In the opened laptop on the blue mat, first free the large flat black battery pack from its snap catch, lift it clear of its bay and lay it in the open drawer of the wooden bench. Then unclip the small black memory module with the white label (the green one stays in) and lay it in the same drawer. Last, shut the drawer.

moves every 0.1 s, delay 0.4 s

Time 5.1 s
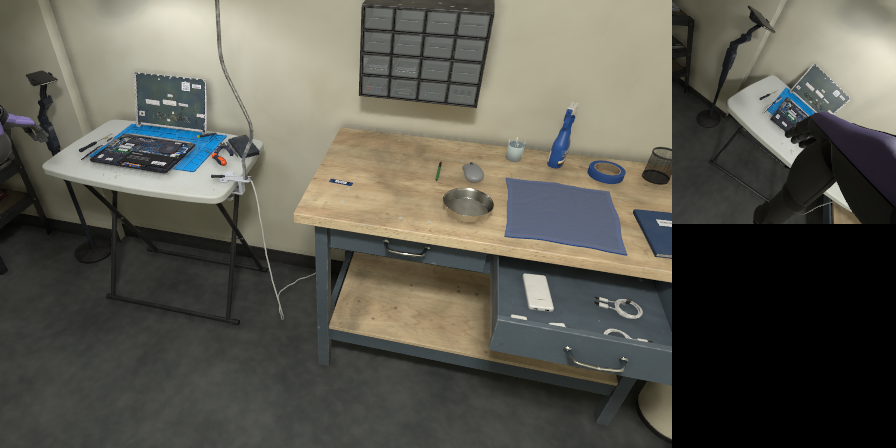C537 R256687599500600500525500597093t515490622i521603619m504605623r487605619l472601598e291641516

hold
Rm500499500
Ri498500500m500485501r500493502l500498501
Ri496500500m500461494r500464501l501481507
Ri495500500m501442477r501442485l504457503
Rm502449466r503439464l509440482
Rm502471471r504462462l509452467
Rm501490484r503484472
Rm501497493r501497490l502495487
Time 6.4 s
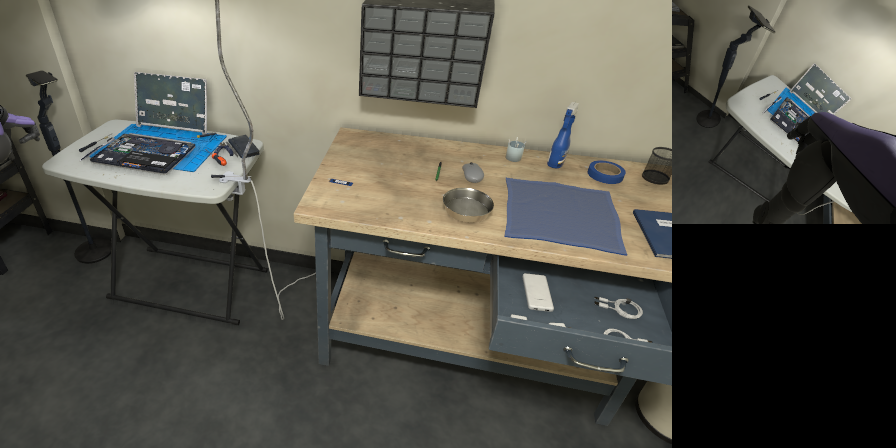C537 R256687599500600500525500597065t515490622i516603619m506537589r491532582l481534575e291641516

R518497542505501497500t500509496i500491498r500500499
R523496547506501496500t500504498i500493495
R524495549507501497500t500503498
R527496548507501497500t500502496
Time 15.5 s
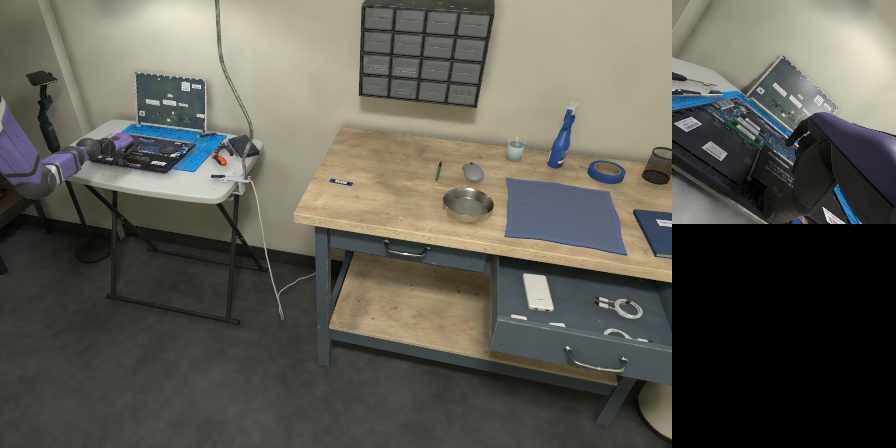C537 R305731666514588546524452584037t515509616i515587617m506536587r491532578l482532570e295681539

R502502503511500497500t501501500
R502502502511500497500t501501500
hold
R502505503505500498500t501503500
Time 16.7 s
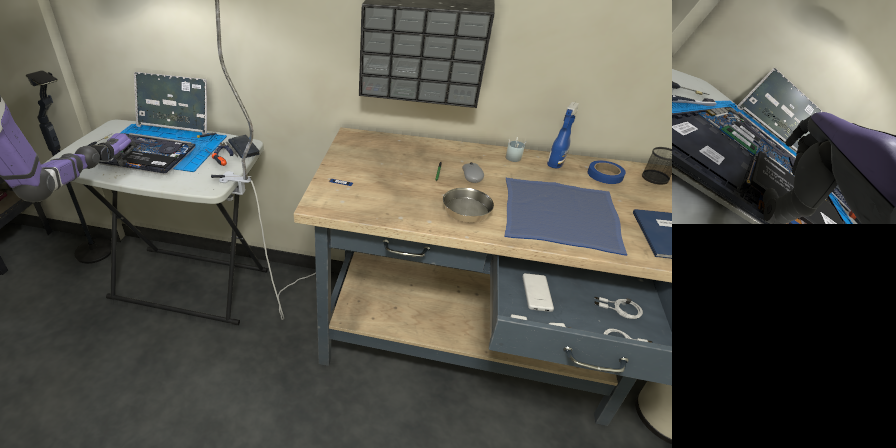C537 R305730666517580558522439577040t514506616i515587617m506536587r491532578l482532570e295682537

Rt503507498
hold
hold
R504506505t503503499
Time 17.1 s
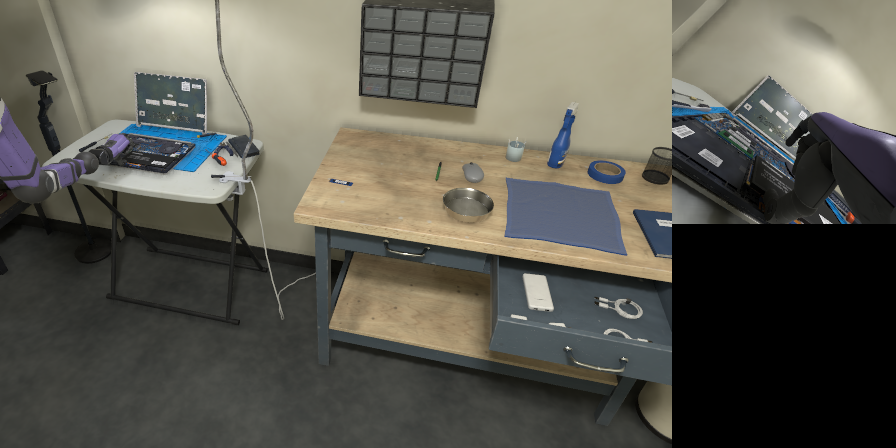C537 R304729666519574565520433571040t514506617i515587617m506536587r491532578l482532570e294682536

R506505505t503502499
R508503506
R508502506t502502499
R507499505
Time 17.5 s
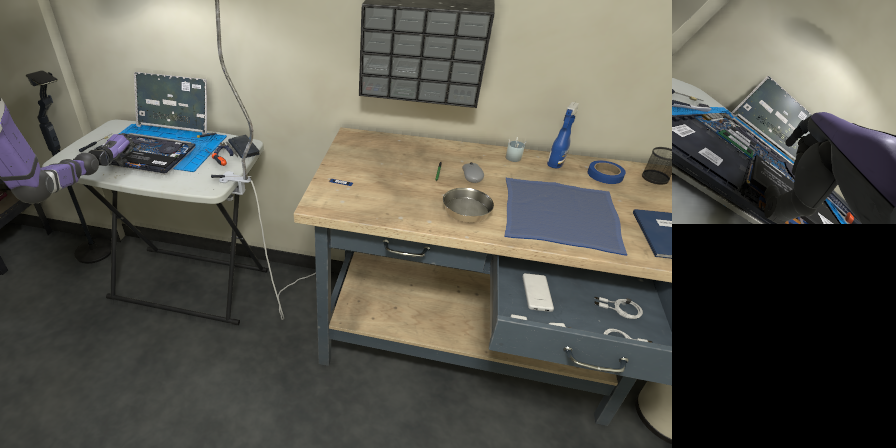C537 R304729665520574565520432571036t514510616i515587617m506536587r491532578l482532570e294682536

R506496505t499503499
R506492505502500499500t497503499
R507488506499500500500
R509490506494500501500t495504499
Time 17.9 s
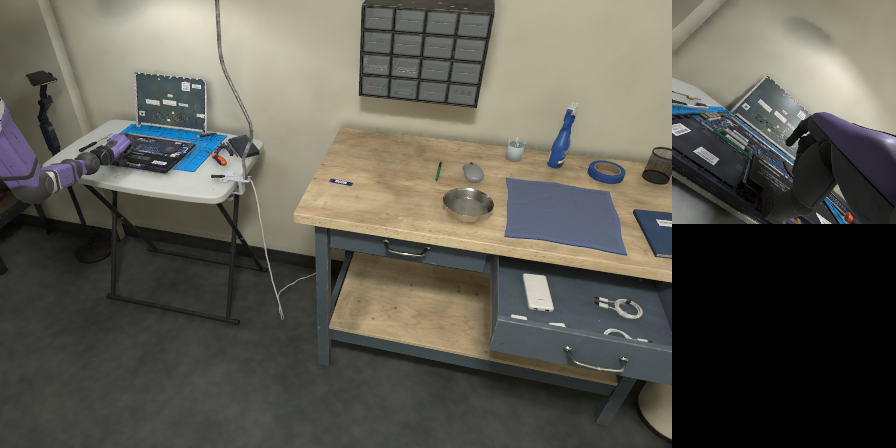C537 R306728665520574565521432571038t518508616i515587617m506536587r491532578l482532570e295682536

R512496506489500502500t494504499
R513500506486500503500t494504500
R513500506484501504500t494504500
R513500506483501504500
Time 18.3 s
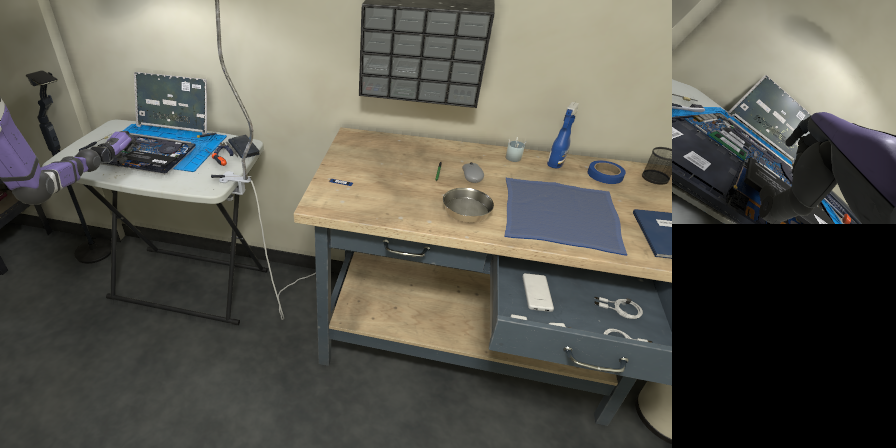C537 R307726666519575563521434572039t520507615i515587617m506536587r491532578l482532570e295682535

R512501506483500504500
R513501505483500504500t498502499
R511503503482500504500t502498500
R510503503483500504500t502497501
